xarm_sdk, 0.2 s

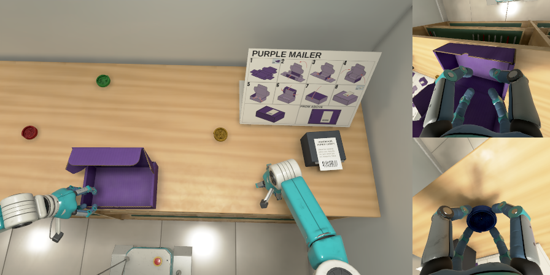R 469 -513 880, 8 -6 -99, 97 25 6, 49, tips 0 -31 123, 33 0 123, 0 32 123, -30 0 123. L 391 69 951, 25 -39 -89, -65 61 -45, 43, tips 0 28 123, 29 0 124, 0 -28 123, -28 0 123. Base. Camera 279 -289 1845, 34 0 -94, 2 -100 1
right.set_servo_cartesian([468.6, -512.6, 880.2, 176.3, 4.4, 104.4])
right.set_gripper_position(330)
right.move_thumb(0.0, -30.8, 122.9)
right.move_index(33.2, 0.0, 123.0)
right.move_middle(0.0, 31.6, 123.1)
right.move_ring(-30.4, 0.0, 122.7)
left.set_servo_cartesian([391.2, 69.4, 951.3, -152.9, -5.7, -136.4])
left.set_gripper_position(288)
left.move_thumb(0.0, 28.3, 123.4)
left.move_index(28.6, 0.0, 123.5)
left.move_middle(0.0, -27.8, 123.3)
left.move_ring(-27.8, 0.0, 123.3)
base.move(0.0, 0.0, 0.0)

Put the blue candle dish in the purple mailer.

right.set_servo_cartesian([448.6, -458.1, 911.0, 176.4, 5.2, 110.1])
right.set_gripper_position(232)
right.move_thumb(0.0, -23.8, 120.7)
right.move_index(23.0, 0.0, 120.5)
right.move_middle(0.0, 20.3, 119.9)
right.move_ring(-20.8, 0.0, 119.6)
left.set_servo_cartesian([391.0, 69.6, 951.5, -152.9, -5.7, -136.4])
left.move_thumb(0.0, 28.9, 123.6)
left.move_middle(0.0, -27.6, 123.2)
left.move_ring(-27.8, 0.0, 123.4)
base.move(0.2, 0.0, 0.0)
